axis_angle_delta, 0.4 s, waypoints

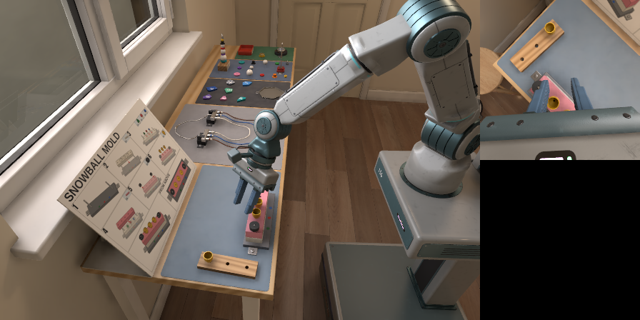R 596 151 114, 31 30 -90, 68 -73 -1, 34. Base. Camera 556 713 740, 6 -76 -64, -100 -6 -3

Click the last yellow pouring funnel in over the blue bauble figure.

position: 5.6 6.9 -0.6; rotation: 0.21 -0.24 0.95 2.4
base: 0.0 0.0 0.0
